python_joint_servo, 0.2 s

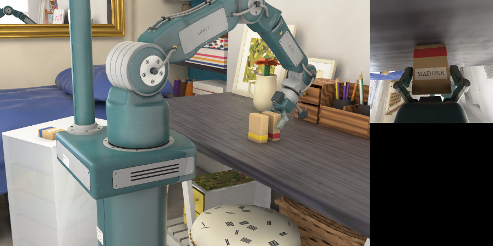R joints -9 60 71 7 85 -171, 521 101 788, -60 3 -80, -6 -100 1, 70. Base. Camera -381 -885 1126, 50 83 -25, 86 -51 1
arm.servo_j([-0.152, 1.049, 1.242, 0.118, 1.488, -2.979])
arm.gripper.move(0.070)
base.move(0.000, 0.000, 0.000)

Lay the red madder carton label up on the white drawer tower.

arm.servo_j([-0.151, 1.051, 1.240, 0.117, 1.489, -2.979])
arm.gripper.move(0.030)
